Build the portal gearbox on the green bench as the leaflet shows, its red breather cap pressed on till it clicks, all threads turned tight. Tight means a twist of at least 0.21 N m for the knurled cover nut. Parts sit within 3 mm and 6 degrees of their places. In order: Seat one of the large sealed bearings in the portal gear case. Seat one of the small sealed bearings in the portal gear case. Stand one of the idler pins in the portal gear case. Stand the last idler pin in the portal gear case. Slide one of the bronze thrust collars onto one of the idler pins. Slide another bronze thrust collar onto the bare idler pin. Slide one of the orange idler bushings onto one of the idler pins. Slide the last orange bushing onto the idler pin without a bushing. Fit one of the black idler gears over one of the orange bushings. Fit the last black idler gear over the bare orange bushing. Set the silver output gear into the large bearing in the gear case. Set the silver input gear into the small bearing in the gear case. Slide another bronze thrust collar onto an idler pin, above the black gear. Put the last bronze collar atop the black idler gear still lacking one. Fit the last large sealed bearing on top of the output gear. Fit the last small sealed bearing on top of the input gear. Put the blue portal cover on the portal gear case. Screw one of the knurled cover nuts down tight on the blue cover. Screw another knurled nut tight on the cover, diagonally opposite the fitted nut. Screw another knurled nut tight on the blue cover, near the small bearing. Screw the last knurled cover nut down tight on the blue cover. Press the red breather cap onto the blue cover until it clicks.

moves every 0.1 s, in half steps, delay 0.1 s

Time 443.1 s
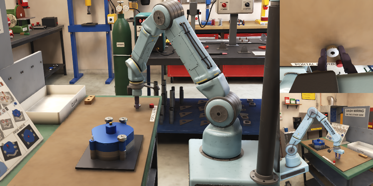C517 R495633622500600500492500600029e529525574

R484444457500494498500
R477458433500462498500
R472470415500428500500
R470476405500412500500
R467478401500408500500
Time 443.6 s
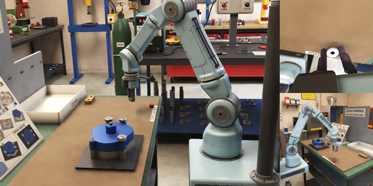C517 R488622604500600500449500586029e537518564

R467480399500408500500
R467480401500410500500
R467480399500408500500
R467480399500408500500e509494470
R467480401500410500500
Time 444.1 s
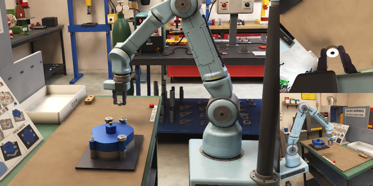C517 R479616576500600501401500515029e541516556

R467478399500408500500
R467478401500408500500
R467480403500410500500
R465480402500408500500
R467480401500410500500
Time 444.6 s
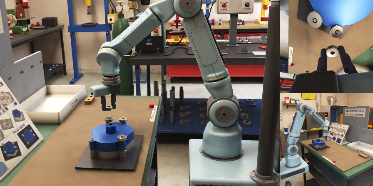C517 R470610549499600501426500433029e540516550

R469480401500410500500
R470482405500412500500
R477486429498434500500
R484490451498454500500e478508503
R488492465500466500500e477510525
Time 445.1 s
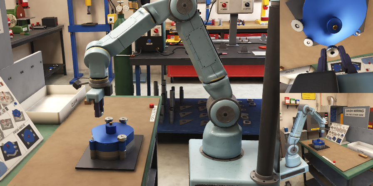C517 R463606527499600500486500401029e534518548

R488494467500468500500e470516541
R488494467500468498500e464522550
R488494467500470500500e460526550
R491494468500474500500e460528546
R491494470500474500500e456534544
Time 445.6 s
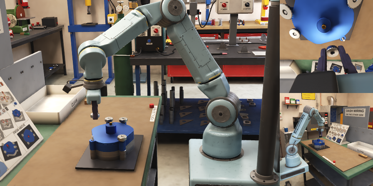C517 R460604518500600500515500401029e524524560

R491496470500474500500e450540544
R491496470500474500500e442550547
R491496468500474498500e430568553
R491504472500480500500e428578547
R491528482e447560527
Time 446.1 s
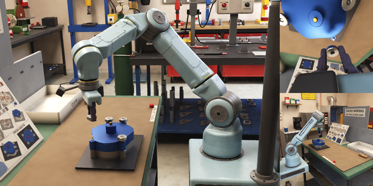C517 R458604510500600500537500407029e507540574

R495540488500498500500
R500532494
R500518498
hold
hold
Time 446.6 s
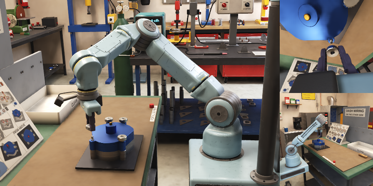C517 R457611509500600500538500408029e503545574

hold
R502500502
R504504502
R504508500
R502510498
R502510500
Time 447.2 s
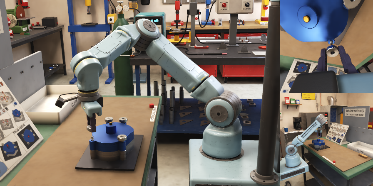C517 R458612509500600500538500408029e503545575

R502510500
R500510500
R498510500
R500508500
R500508500
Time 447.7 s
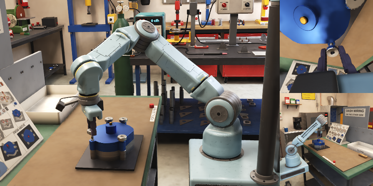C517 R458615509500600500538500408029e502546575

R500510500
R500510500
R500510500
R500510500
R500510500
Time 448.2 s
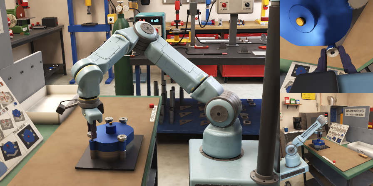C517 R458618509500600500538500408029e501547575

R500510500
R500508500
hold
hold
hold
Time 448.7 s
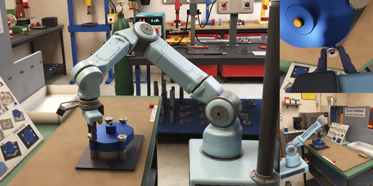C517 R458618508500600499538499408028e501548575

R506504502500544500500e523464475
R512502501500588500500e551424442
R514498499502602500500e562418421
R514498499500606500500e551438432
R512498497500602500500
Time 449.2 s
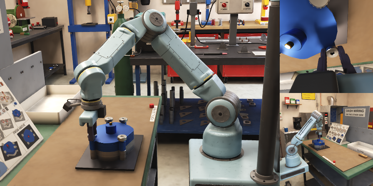C517 R460619508500600499467499405027e512533562

R512496495500602500500
R510496494500606500500
R510496492500606500500
R508496490500608500500
R506496490500606500500
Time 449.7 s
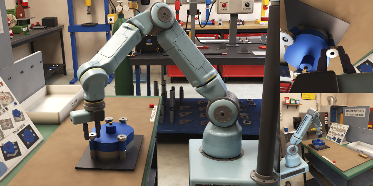C517 R462619506500600500403500474027e516528552

R504496490498608500500
R502496490498608500500
R500496490500610500500
R498496490500612498500
R496496492498612498500
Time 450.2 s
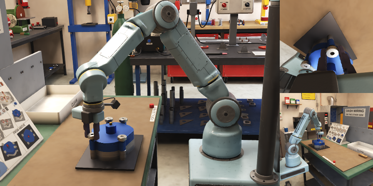C517 R461619503500600500427500568027e519526543

R494498494500616498500e503500476
R494498496500612498500
R492498498498614498500
R492498500498616498500
R492498502498614498500
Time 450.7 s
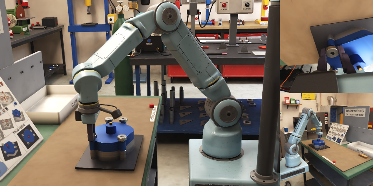C517 R458619502500600500525500597027e520526536

R494498504498612498500
R494498506498616500500
R496498508498614500500
R498498510498616500500
R500498510498612500500
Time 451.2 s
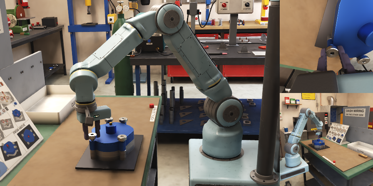C517 R455619505500600501597500525027e521526530

R502498510498614500500
R506498510498612500500
R508498510498612500500e513496487
R510498508498612500500
R512498507498612500500
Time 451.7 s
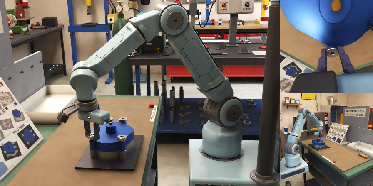C517 R457619508500600500568500427027e525526524

R512498505498612500500
R514498503498614500500
R510498502498580500500
R504498500498532500500
hold
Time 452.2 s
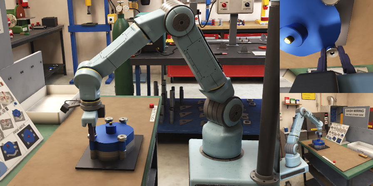C517 R459619509500600500498500400027e528525519

hold
R500498500500500500510
hold
hold
hold
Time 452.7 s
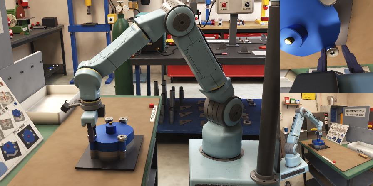C517 R459619509500600500497500400037e528525519

R500500502
R500500504
R500500504500490500500e502500496
R494500502500458500500e498502498
R490500498500428500500
R486500497500410500500
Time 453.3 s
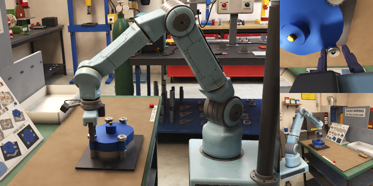C517 R458619509500600500519500402037e527525519

R486500493500398500500
R485500489500390500500
R489500488500390500500
R493500486500390500500
R495500482500388500500
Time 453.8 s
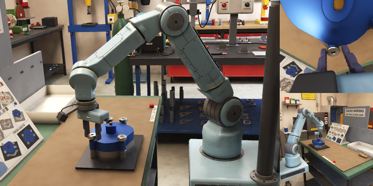C517 R455619507500600500592500462037e523526525

R499500482500382500500
R503500484500382500500
R507500484502384502500
R511500485502384502500
R513500487500384500500
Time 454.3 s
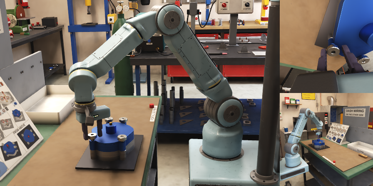C517 R456619502500600500575500566037e521526531

R514500493500384500500e493498530
R516500495502386500500e495498530
R518500499502388500500
R518500501500388500500
R516500507500390500500
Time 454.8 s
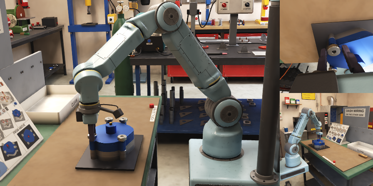C517 R460619501500600500476500597037e520526539

R515500511502390500500
R511500512502390500500
R509500514500392500500
R505500516500394500500
R503500518500392500500
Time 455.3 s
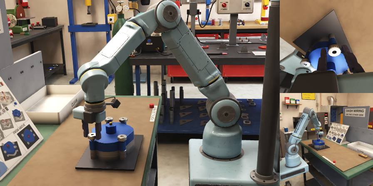C517 R463619504500600500404500528037e519526547

R499502516500394500500e488508541
R497500516500398500500e486512539
R493500514500396500500e486514537
R491500512500396500500e484516533
R488500511500398500500e482518533
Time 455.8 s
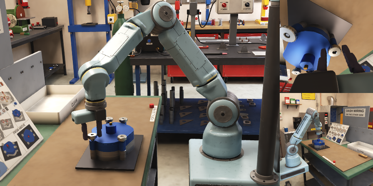C517 R463619508500600500425500434037e516529557

R486500507500400500500e479520529
R486502503502398500500e466534542
R488502499502424500500e464538546
R492500498500468500463e477526529
Re490510510
